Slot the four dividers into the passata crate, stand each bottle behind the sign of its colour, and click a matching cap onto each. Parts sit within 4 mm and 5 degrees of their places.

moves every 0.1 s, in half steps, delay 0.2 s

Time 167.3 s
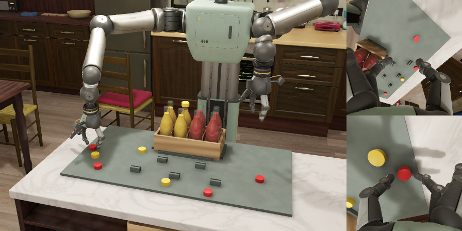C524 R415699614498600501414497551040t500470645i523602629m500528647r477600631e421582674 L578640574500600501524501403053t500536645i523398629m500466647r477398629e640545612

Rt500505500m500495500
Rt500504500m500495500
Rt500502500m500498500
Rt500511497i500498502m500482494r500501499
Rt500522491i500495504m500466483r500498502
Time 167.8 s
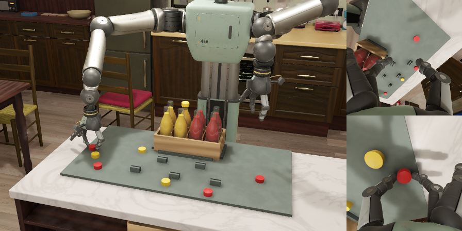C524 R415700615498600501414497550031t500475645i523602629m500523647r477600631e421583674 L578640574500600501524501403053t500536645i523398629m500466647r477398629e640545612

Rt500531485i500494505m500455473r500495504
Ri500494505m500457474r500493505
R504494502t500531485i500494505m500457474r500493505
R510480502i500493505r500493505
R520462500i500493504r500493504e496496509
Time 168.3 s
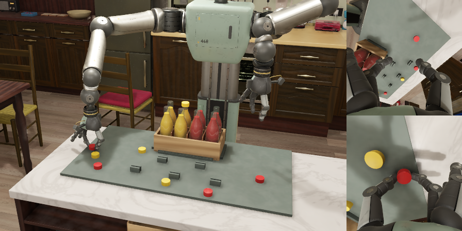C524 R415699615498600501414497551026t500477644i523594636m500521646r477592637e421582674 L578640574500600501524501403053t500536645i523398629m500466647r477398629e640545612

R545448499i500493504r500493504
R572442500502498501500i500493504r500494503
R589442497502492501500i500493504r500494503
R595446495500484500500i500493504r500494503
R597448496500474500500i500493503r500494503
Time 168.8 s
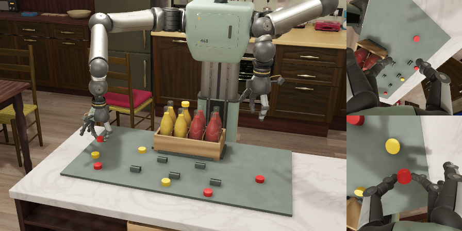C524 R429687614497600501412497548026t500477644i523585642m500521646r477584642e420578676 L578640574500600501524501403053t500536645i523398629m500466647r477398629e640545612

R597446494501470498500e522464466
R596444493501468498500
R593442494500468500500
R594440493500466500500
R592440492502466501500
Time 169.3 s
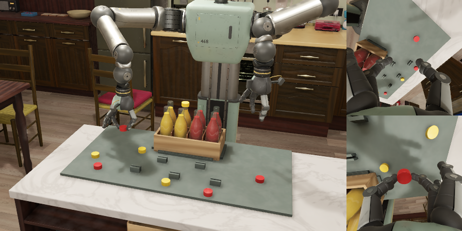C524 R458670611497600500402497519026t500477644i523578645m500521646r477578645e424569670 L578640574500600501524501403053t500536645i523398629m500466647r477398629e640545612

R595440491503466499500e543454454
R594442493501468498500e553438456
R597446496500468500500e557440458
R599454500500468500500e559456457
R603460501500468500500e559468457
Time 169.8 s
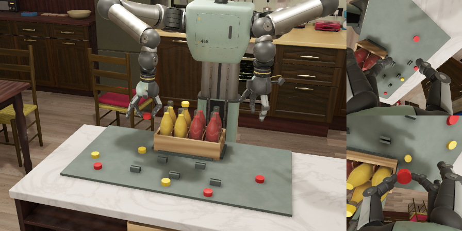C524 R483655609497600500401497488026t500477644i523578645m500521646r477578645e436555659 L579640574500600501524501403053t500536645i523398629m500466647r477398629e640545612

R604464504501468498500e561474458
R603470506501468498500
R605470506500468500500
R606474509500472500500
R601476509498476499500
